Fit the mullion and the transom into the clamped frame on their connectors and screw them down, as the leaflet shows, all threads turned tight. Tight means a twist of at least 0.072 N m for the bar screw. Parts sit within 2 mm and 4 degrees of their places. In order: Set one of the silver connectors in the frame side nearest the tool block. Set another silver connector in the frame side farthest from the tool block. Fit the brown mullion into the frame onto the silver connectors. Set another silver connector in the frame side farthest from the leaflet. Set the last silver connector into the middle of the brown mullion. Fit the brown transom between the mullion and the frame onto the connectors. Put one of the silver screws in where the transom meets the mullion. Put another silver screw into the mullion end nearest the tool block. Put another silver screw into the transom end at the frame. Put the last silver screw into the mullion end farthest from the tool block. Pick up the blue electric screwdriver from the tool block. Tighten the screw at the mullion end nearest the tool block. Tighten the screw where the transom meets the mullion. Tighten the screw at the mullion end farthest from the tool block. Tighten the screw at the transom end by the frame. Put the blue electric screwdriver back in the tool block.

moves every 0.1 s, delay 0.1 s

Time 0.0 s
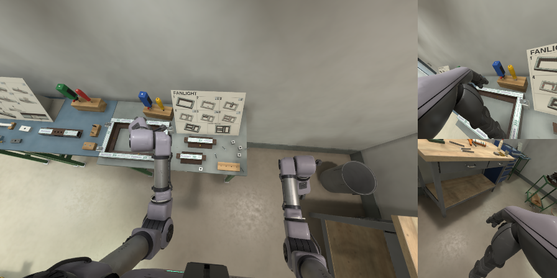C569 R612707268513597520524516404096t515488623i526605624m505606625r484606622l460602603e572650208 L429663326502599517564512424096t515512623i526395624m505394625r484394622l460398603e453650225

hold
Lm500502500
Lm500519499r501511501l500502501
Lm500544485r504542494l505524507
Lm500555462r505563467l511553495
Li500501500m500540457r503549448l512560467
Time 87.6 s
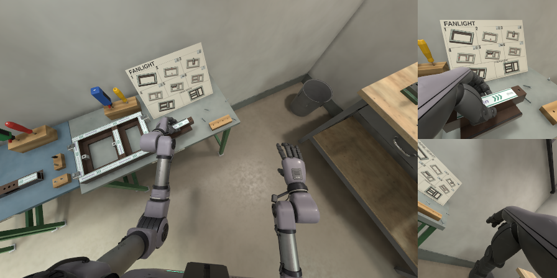C569 R579658292510579561493440580096t515488623i526605624m505606625r484606622l460602603e563638165 L457678341551583524543500410024t515473624i522433625m505434625r488435622l468436609e450647226

L438498479497509498500l499500500
L437500479497508498500t500484496i499508498m500504499l499500500
L435500480498505498500t501480494i499509497m500505498l499501500
L435500480499502498500t502475492i499512497m500507498l499501500
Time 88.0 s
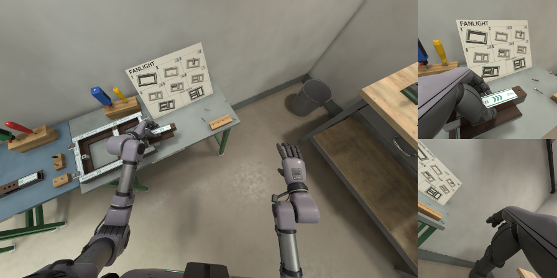C569 R579658292510579561493440580096t515488623i526605624m505606625r484606622l460602603e564638165 L432676332555582514532495405025t515474624i522433625m505434625r488434622l468435609e415644220

L437500481t502474491l499501500
L437500482499500499500t502473490i499513496r500503499l499501500
L437500483499499499500t502473491l499501500
L436500484500498500500t502475491l499502500
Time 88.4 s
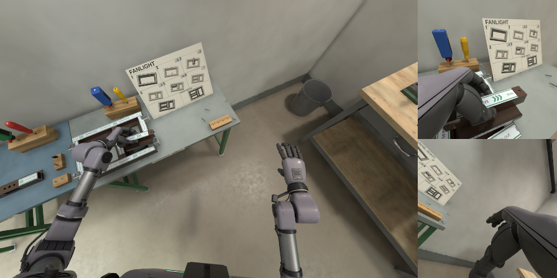C569 R579658292510579561493440580096t515488623i526605624m505606625r484606622l460602603e564638165 L404677324557581512530493405025t515473624i522433625m505433625r488434622l468435609e384625213

L436501485501496501500t502476492i499513496l499502500
L437500487502494502500t502477493i499512497l499502500
L437500489502493503500l499502500
L438502490502493503500t502478493i499511497m500506498l499502500
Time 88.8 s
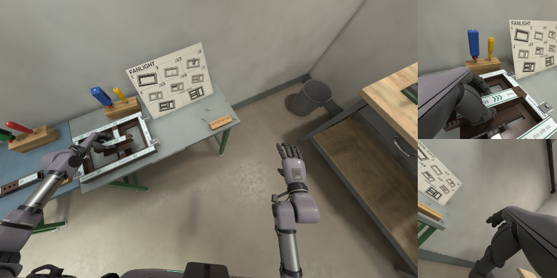C569 R579658292510579561493440580096t515488623i526605624m505606625r484606622l460602603e564638165 L377677318556581517535495407025t515473624i522433625m505434625r488434622l468435609e368605212

L443505491502494503500t501479494r500502499l499502500
L460509494502496502500t501480494i499510497l499502500
L481514497l499502499
L495514499t501481494l499502499
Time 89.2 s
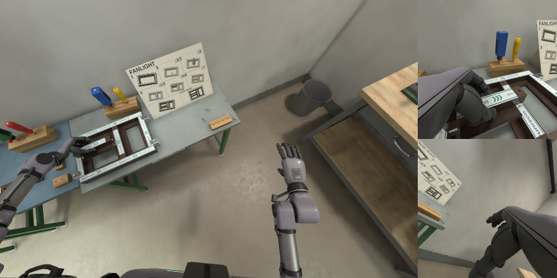C569 R578658292510579561493440580096t515488623i526605624m505606625r484606622l460602603e563638165 L353679314551583524543500410025t515473624i522433625m505434625r488434621l468436610e365599215

L500508499t501480494r500501500l499502500
Lt502479494l499500500
Lt502478493i499511497r500502500l499500500
Ll499501500
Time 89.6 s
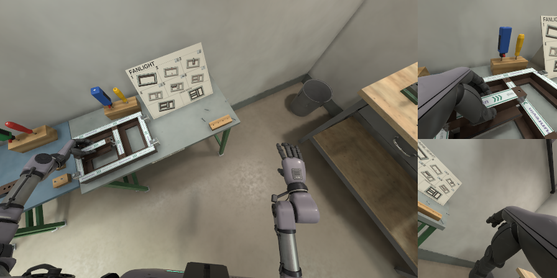C569 R578658292510579561493440580096t515488623i526605624m505606625r484606622l460602603e563638165 L351683314551583524544500410025t515473624i522433625m505434625r488434621l468435609e367603216

L500500501500500501500l499501500
L500503501500501502500r500503499l499501500
L500505501500502502500l499502500
L500505501500502502500l499502500
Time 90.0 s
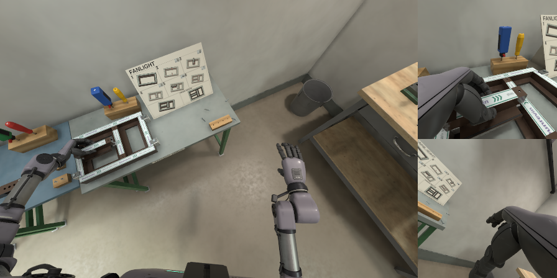C569 R578658292510579561493440580096t515488623i526605624m505606625r484606622l460602603e563638165 L351684314549584524543500410025t515473624i522433625m505434625r488434622l468435609e367604216

L499504501500501502500l499502500
L499505500500501502500l499502500
L500505500l499502500
L501504500l499502500
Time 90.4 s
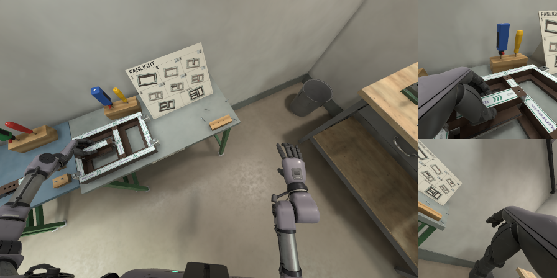C569 R579658292510579561493440580096t515488623i526605624m505606625r484606622l460602603e563638165 L351686314548585523541502409025t515473624i522433625m505434625r488434621l468435610e369607217

L501503501l499502499
L500503501l499502499
L500503500500500499500r500502500l498502500
L500503500501500498500l498500500
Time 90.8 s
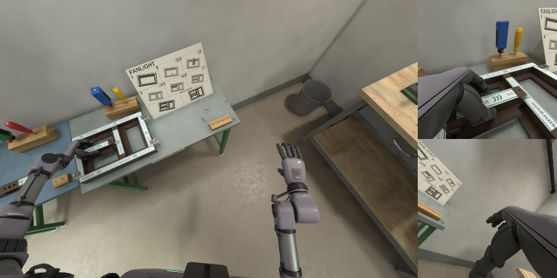C569 R579658292510579561493440580096t515488623i526605624m505606625r484606622l460602603e563639165 L352688314547585523541502409025t515473624i522433625m505434625r488434621l468436609e370609217

L499504500501500498500l498500500
L499505500501500498500r500503499l498501500
L499505500501500498500l498501500
L499504500l498501500
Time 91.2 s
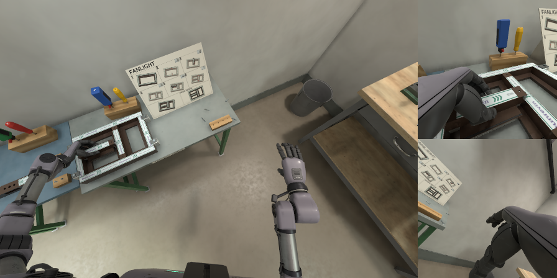C569 R579658292510579561493440580096t515488623i526605624m505606625r484606622l460602603e563639165 L352690314550583524541502409025t515473624i522433625m505434625r488434622l468435609e371610219

L499504500l498501500
L499505500l498501500
L499505499l498501500
L500504500500500499500l498501500
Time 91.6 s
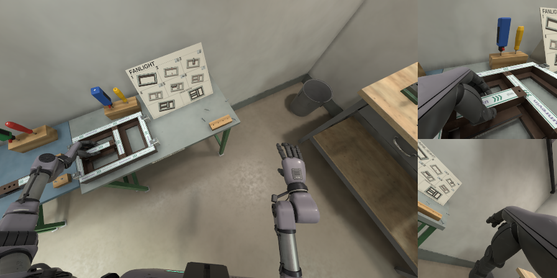C569 R579658292510579561493440580096t515488623i526605624m505606625r484606622l460602603e563639165 L351692314551583524541502409025t515473624i522433625m505434625r488434622l468435609e373612221

L500504500l498501500
L499505500l498501500
L499505500l498502500
L500504500l498502500
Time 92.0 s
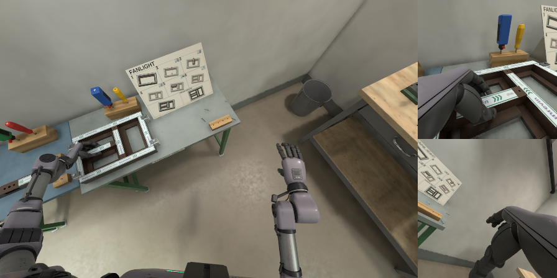C569 R579658292510579561493440580096t515488623i526605624m505606625r484606622l460602603e563639165 L351694314552582524541501409025t515473624i522433625m505434625r488434622l468435609e374614223

L500504500l498502500
L499503500l498502500
L499502500l498502500
Lt501477493m500506498r500502500l498501500
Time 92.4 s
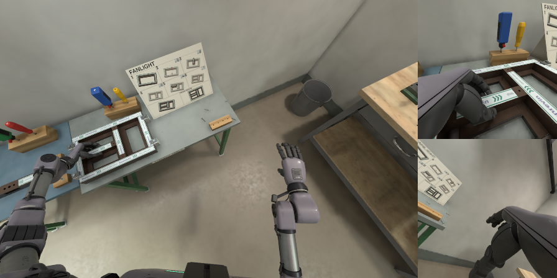C569 R577663290510579561493440580096t515488623i526605624m505606625r484606622l460602603e562644162 L350701311552582524541501409025t515473624i522433625m505434625r488434622l468436609e374620221

Ll498502500
Ll498502500
Lt501482494i499509497m500505498l498501500
L500503500t500493498i500503499m500502499r500501500l499500500
Lt500501500i500499500m500499500r500499500
Ll500499500
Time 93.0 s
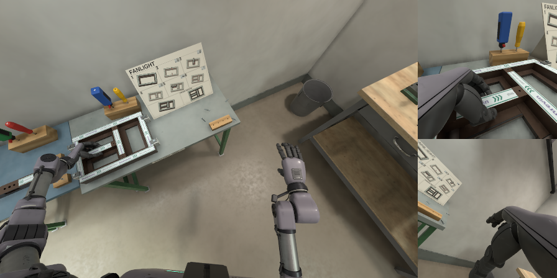C569 R578658292510579561493440580096t515488623i526605624m505606625r484606622l460602603e563639165 L351696315552582524540502409026t515475624i522434625m505434625r488435622l468436610e375615224

Li500499500m500499500r500498500l500498500
Lt499500500i500499500m500499500
L501500499t500502500i500497500m500497500r500497500l499496500
Lt500506500i501494500m500494500r499493500l498491500
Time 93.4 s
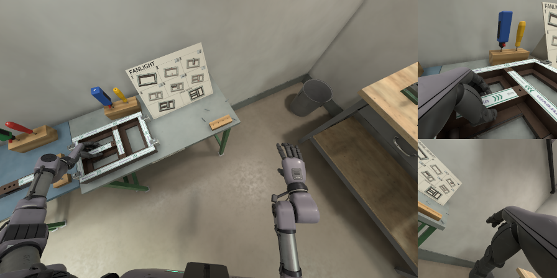C569 R579658292510579561493440580096t515488623i526605624m505606625r484606622l460602603e563639165 L351696314552582524541501409029t515476625i522432625m505432625r487433622l468435609e376615225

L500499500t500508500i501491500m500491500r499489500l498490500
L500493500i501494500r499492500l498490500
L500485500t500503500l498490499
L497474499l499496500
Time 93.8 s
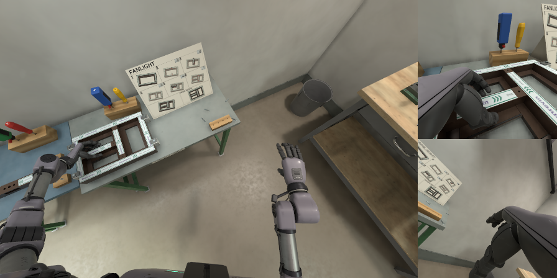C569 R579658292510579561493440580096t515488623i526605624m505606625r484606622l460602603e563639165 L351694314551582524541501409046t515484625i523423625m505423625r486422622l466423609e375614223

L495466498l500501500
L494466498
L495471498
L497482498
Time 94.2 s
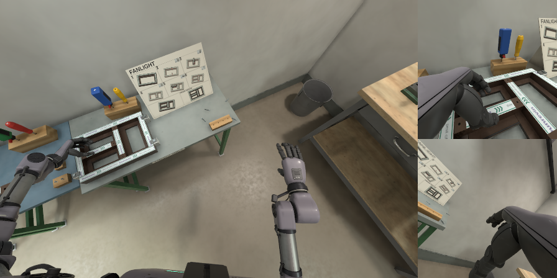C569 R579658292510579561493440580096t515488623i526605624m505606625r484606622l460602603e564638165 L349681313551582524541501409046t515484625i523423625m505423625r486422622l465422609e367603217

L499494499
hold
hold
hold
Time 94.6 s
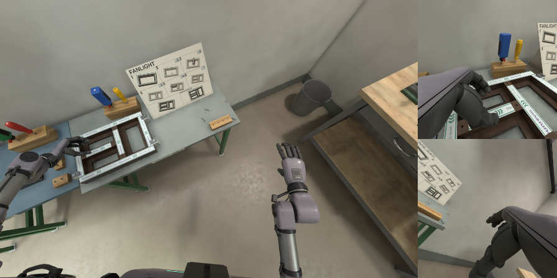C569 R579658292510579561493440580096t515488623i526605624m505606625r484606622l460602603e563638165 L349678313552582524541501409046t515484625i523423625m505423625r486422622l465422609e364597217

Rm500495500r500499500
Rm500471496r502482501l501495503
Rm500447477r504452490l507468506
Ri500499500m500448460r505439461l512441488
Rm500470456r503458449l511446461
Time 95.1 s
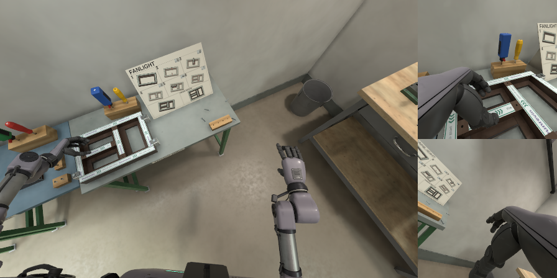C569 R579658292510579561493440580087t515488623i526605624m505574619r486583622l463591608e563639165 L349678313552582524541501409046t515484625i523423625m505423625r486422622l465422609e364597217

Rr501484462l505472452
Rm500499490r500498481
Rm500499497l500500491
Rr500500496l500500497
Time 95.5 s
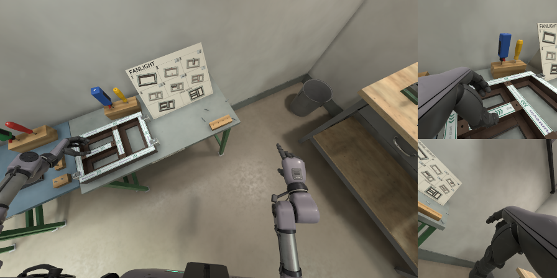C569 R579658292510579561493440580071t515488623i526604624m505544576r489540570l473537562e563638165 L349678313552582524541501409046t515484625i523423625m505423625r486422622l465422609e364597217

Lt500502500i500496501m500499500r500501500
Lt500510501i501488502m500492501r501511496l501505500
Lt500520500i502478500m500482501r502531479l504521493
Lt500524498i502479498m500476500r502535459l508538473
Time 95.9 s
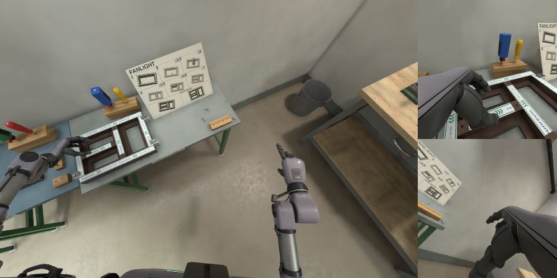C569 R579658292510579561493440580071t515488623i526604624m505543575r489540566l473537559e563638165 L349678313552582524541501409053t515487625i524418627m505420625r487426621l466424609e364597217

Lt500518497i501487498m500480499r501522455l506533459
Lt500510498i501492498r500508471l503516463
Ll500501480
Li500498500r500500494l500500493
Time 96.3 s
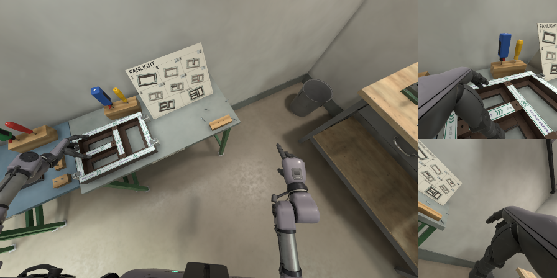C569 R579658292510579561493440580071t515488623i526604624m505543575r489540566l473537559e563638165 L349678313552582524541501409096t515511623i526396625m505395625r489460573l473464569e364597217

Ll500500496
R500498500 L500498500r500499497l500500497
R500492500e500493500 L500492500e500492500
R500485500e500484500 L500485500e501485500
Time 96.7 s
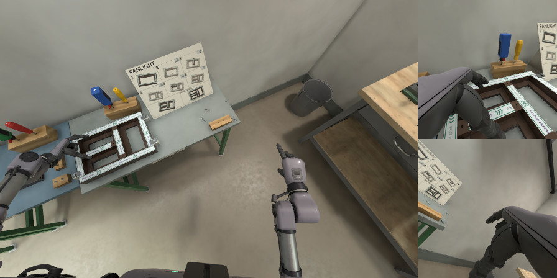C569 R579658292510579561493440580071t515488623i526604624m505543575r489540566l473537559e563638165 L349678313552582524541501409096t515513623i526394624m505394625r489460567l473463561e364597217

R500478500e500479500 L500478500e500478500
R500475500e501479500 L501474500e497472499
R500475500e501479500 L500474500e497473500
R500478500e500479500 L500478500e500478500
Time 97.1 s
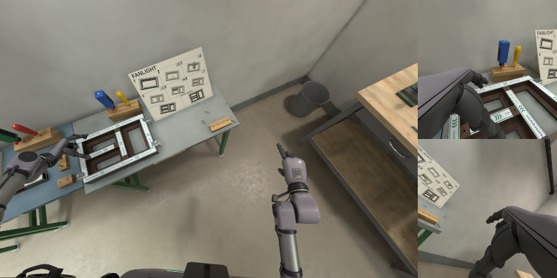C569 R576658290510579560493440580071t515488623i526604624m505543575r489540566l473537559e562640162 L346678310552582524541501409096t515513623i526394624m505394625r489460566l473463560e361597214

R500479500e499479500 L500481500e501481500
R500480500e499479500 L500481500e501481500
R500480500e500479500 L500479500e500479500
R500481500e500479500 L500480500e500480500
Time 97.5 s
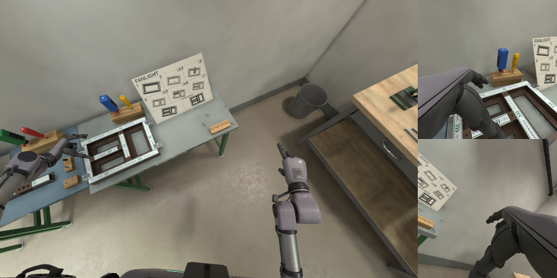C569 R577655288510579561492440580071t515488623i526604624m505543575r489540566l473537559e563637160 L347675307551582525541501409096t515513623i526394624m505394625r489460566l473463560e362594211

R500485500e499480500 L500485500e503487500
R500493500e498488500 L500493500e504495500
hold
hold
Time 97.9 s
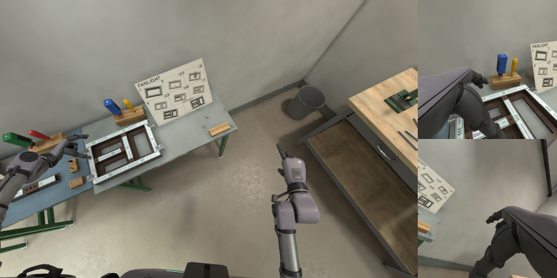C569 R574660292510579561492440579071t515488623i526604624m505543575r489540566l473537559e561640164 L344680310551582525542501409096t515513623i526394624m505394625r489460566l473463560e361599213

hold
hold
L500500500
B501501502
B505506511
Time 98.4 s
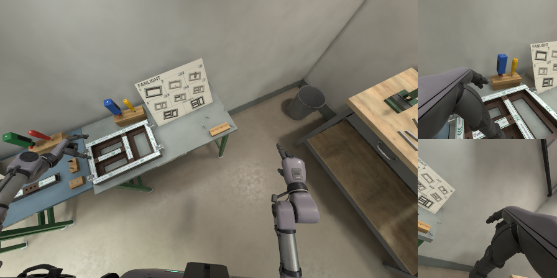C569 R574660292510579561492440579071t515488623i526604624m505543575r489540566l473537559e561641164 L344680310551582525542501409096t515513623i526394624m505394625r489460566l473463560e361599213

B511514524
B517522538
B522528551
B526534561
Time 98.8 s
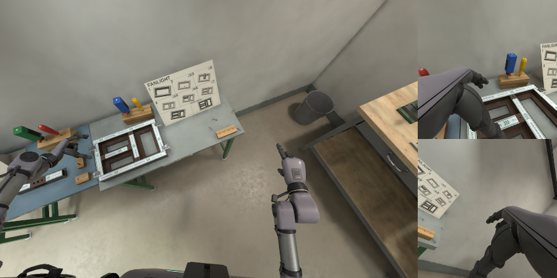C568 R572660294508579561490440579071t515488623i526604624m505543575r489540566l473537559e561641166 L342680307551582526544501410096t515513623i526394624m505394625r489460566l473463560e360599211

B529539569
B530541572
B530540571
B529539570
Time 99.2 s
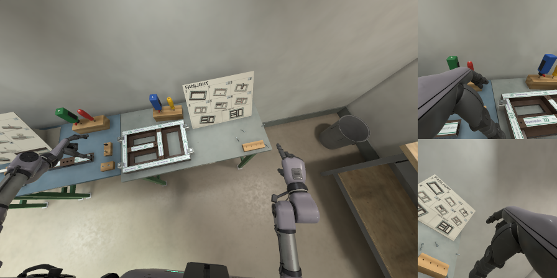C568 R574663296508579561490440579071t515488623i526604624m505543575r489540566l473537559e564643168 L343682308550582526545502410096t515513623i526394624m505394625r489460566l473463560e363602212

B527536563
B524532556
B519525546
B514517533
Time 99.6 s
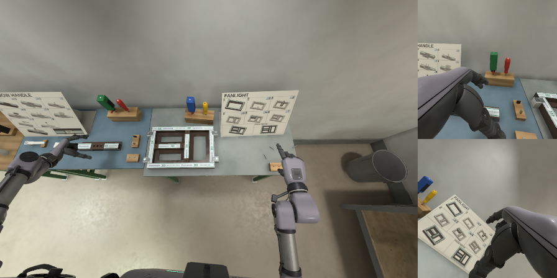C569 R580661294509579561491440579071t515488623i526604624m505543575r489540566l473537559e568641166 L350680310551582525543501410096t515513623i526394624m505394625r489460566l473463560e367600213

B508510518
hold
hold
hold
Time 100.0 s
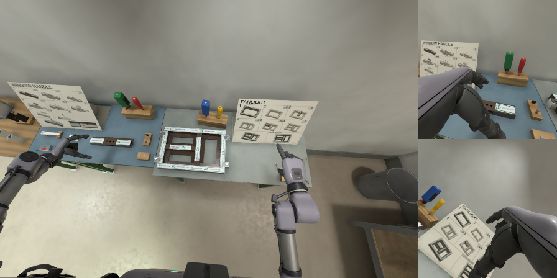C569 R578663289510579561492440580071t515488623i526604624m505543575r489540566l473537559e564644161 L348683308551582525541501409096t515513623i526394624m505394625r489460566l473463560e365603212

hold
hold
hold
hold
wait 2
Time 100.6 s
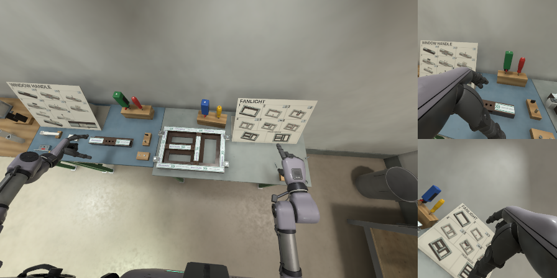C568 R576665291510579561492440580071t515488623i526604624m505543575r489540566l473537559e562646163 L346685310551582525542501409096t515513623i526394624m505394625r489460566l473463560e362604214

hold
R510507498497501501500t500502500i499494501 L516502499501504501500t500493502i500505501m500502500
R521516497494502501500t500505501i499491501 L533503499503509502500t500489502i499508501m500505500
R531522495492503501500t500508501i499489501 L548506498504514503500t500487501i499510501m500508500
R535528495490504502500t500509501i499490499 L557506498505517503500t500488500i499510500m500510500
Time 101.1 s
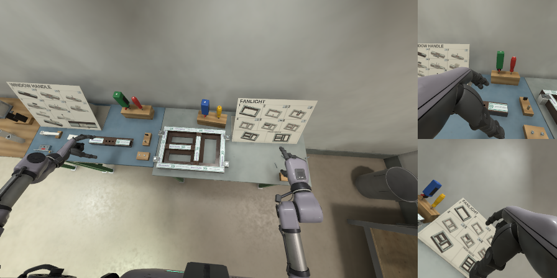C568 R582670290510583556494445583063t515491624i525597626m505543575r489540566l473537559e570644163 L356686310552583522533505406090t515504625i525401625m505398625r489460566l473463560e362604212

R539530494490504502500t500510501i499490494 L562506498506517503500t500490500i499510500m500511500
R540530494490504502500t500510496i499490489 L561506498508517503500t500490500i499510500m500511500
R543532493488505503500t500511491i499490486 L562506498509517503500t500490500i499510500m500511500
R543532493488505503500t500510487i499491490 L561506498510516503500t500489500i499511500m500511500
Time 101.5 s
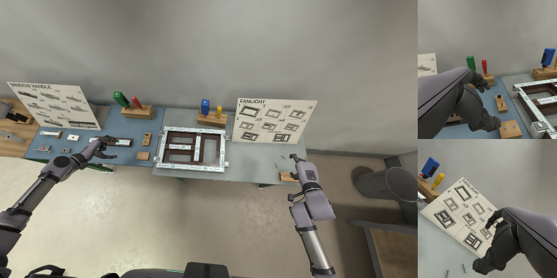C568 R600684287510591541502459591042t515505623i524582617m505543575r489540566l473537559e590637165 L383689308552584517507516402063t515491625i524414626m505411625r489460566l473463560e365610208

R544534493488505503500t500510487i499491495 L561506499512515503500t500489500i499511500m500511500
R545535493488505503500t500510492i499490499 L561506498513515503500t500491500i499511500m500511500
R546534493488505503500t500510497i499489500 L561506498514515503500t500491500i499511500m500511500
R546534493487505504500t500510499i500495500 L561506497515514503500t500490500i499506500m500510500
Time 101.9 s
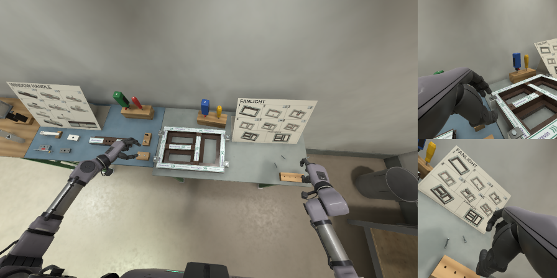C568 R619699283507597523510476597023t515518609i523569610m505543575r489540566l473537559e602633171 L410691308552583520483533407037t515478625i523428626m505426625r489460566l473463560e375624203

R545534493488505504500t500510500i500495500 L561506497516512502500t500497500i499506500m500505500
R543534493489505504500t501503499i500495498m500500499r500500499 L561506497517511502500t500496500m500505500
R537535493490505503500t500495500i500499500r500500499 L560506497518511503500t500496499i500503499m500502499
R529534496492504502500t500497500i500500501r500501500 L558506497518510503500t501484495i499508497m500507497r500500497l500500498
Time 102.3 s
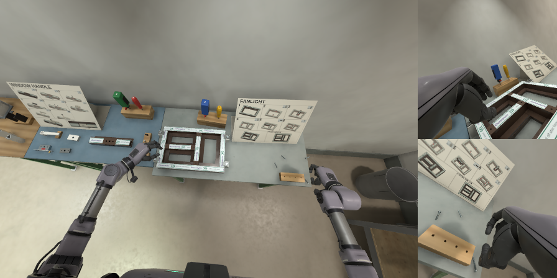C568 R639714279502600506518494598010t516527608i522562609m505543574r489540566l473537559e607633182 L437694307553579531465554423022t515472625i522436626m505434625r489460566l473463560e392639199

R516532498495502501500t499502500i500501501r500500501 L557507497518508503500t500499500i500501500m500502500r500500499l500500499
R505525499t500504500m500500501 L555507497518507502500t501494498i500503499m500503499r500500499l500500499
R500514499t500505500 L553507496519506502500t500507502i500496501m500498501r500500502l500500501
R499504500t501507498i500493497m500500499r500500499l500500499 L550506496518505502500m500499501r500500501
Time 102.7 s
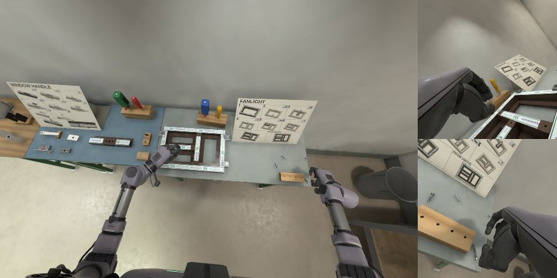C568 R644727278500600500521500598011t515527608i522563610m505543574r489540566l473537559e604638194 L462696306554570546454571446010t516464623i522440624m505438624r489460565l473463559e413650198

R500500500500500500500t502514494i499486492m500500497r500500497l500500498 L548506496517504502500
Rt500500501i500501500m500501500r500500499l500500501 L548507497517502502500
Rt499496502m500500501r500500501l500500501 L546507497517501502500
Rm500500502 L544506497516501502500
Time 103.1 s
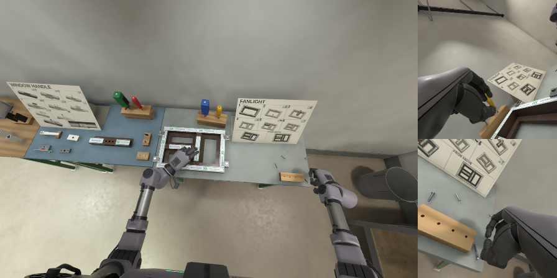C568 R644727278500600500521500598000t516535607i522557607m505544573r489540565l473537559e603638194 L483699306554558561450580468018t515469624i522436625m505436625r489460566l473463560e431654199

Ri500503502 L537505498514501502500
Ri500501501 L527505498511501501500
R500500500 L514502499
L504501500501501500500
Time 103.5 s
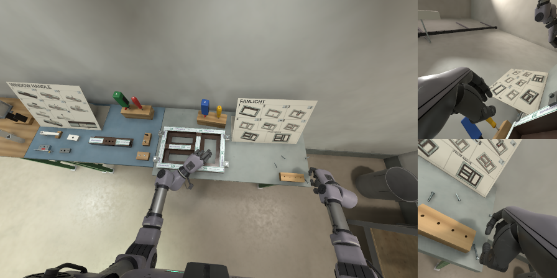C568 R644727278500600500521500598008t515530608i522562610m505543574r489540566l473537559e603638194 L498700305553546571448584484018t515469624i522436625m505436625r489460566l473463560e443655202

hold
hold
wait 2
L499500499
L499501499
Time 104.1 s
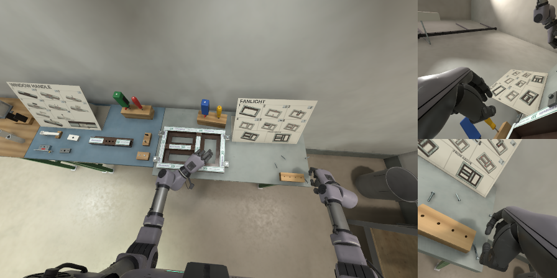C568 R644727278500600500521500598008t515530608i522562610m505543574r489540566l473537559e603638195 L498700305553546571448584485018t515469624i522436625m505436625r489460566l473463560e443655203

hold
R501500500
hold
hold
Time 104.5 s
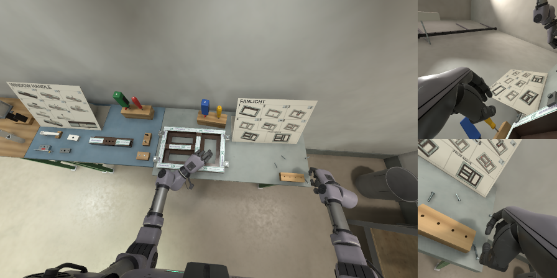C568 R645727278500600500521500598008t515530608i522562610m505543574r489540566l473537559e603638195 L498701305553546571448584485018t515469624i522436625m505436625r489460566l473463560e443655203

R499506500
R498512500
R497517500
R497519501
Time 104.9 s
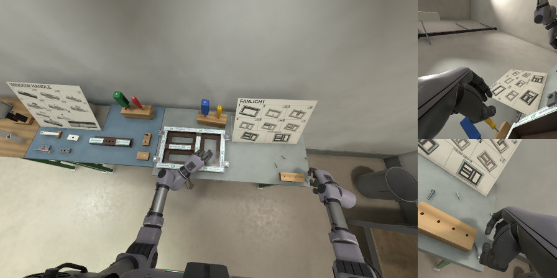C568 R644730278500600500521500598008t515530608i522562610m505543574r489540566l473537559e602639196 L498701305553546571448584485018t515469624i522436625m505436625r489460566l473463560e443655203

R496516501
R494509501
R493504500
R492501500
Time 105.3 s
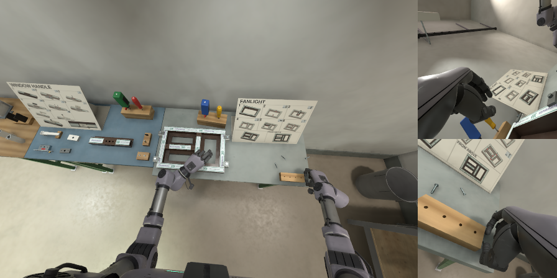C568 R642736278500600500521500598008t515530608i522562610m505543574r489540566l473537559e599642201 L498701305553546571448584485018t515469624i522436625m505436625r489460566l473463560e443655203

R491501500
R491501501
R491500501
R491500501
